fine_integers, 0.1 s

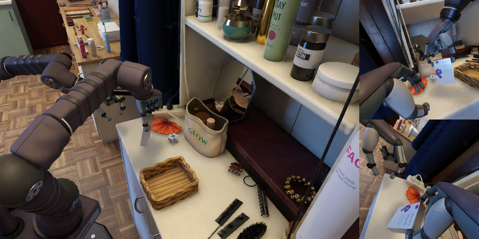R 368 -365 160, -2 -9 -100, 96 27 -5, 41, tips 15 2 140, 15 79 141, 7 37 66, -9 36 58, -22 35 52. L 387 -210 132, -9 -51 -85, -66 67 -33, 32, tips 15 -18 140, 24 -66 140, 6 -66 141, -9 -33 70, -22 -32 63. Camera -257 -706 724, 74 26 -62, 35 -94 1
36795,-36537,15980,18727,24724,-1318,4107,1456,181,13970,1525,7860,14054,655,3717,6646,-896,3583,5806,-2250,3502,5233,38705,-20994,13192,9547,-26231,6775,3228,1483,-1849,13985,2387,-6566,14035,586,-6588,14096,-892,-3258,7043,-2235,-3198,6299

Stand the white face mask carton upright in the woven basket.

34906,-38854,17146,20884,22677,-1909,2576,1533,1545,13953,1597,6500,13833,653,3667,6714,-893,3548,5841,-2248,3506,5218,38697,-21000,13199,9551,-26234,6782,3221,1492,-1843,13997,2420,-6534,14078,584,-6602,14102,-893,-3257,7053,-2233,-3198,6308
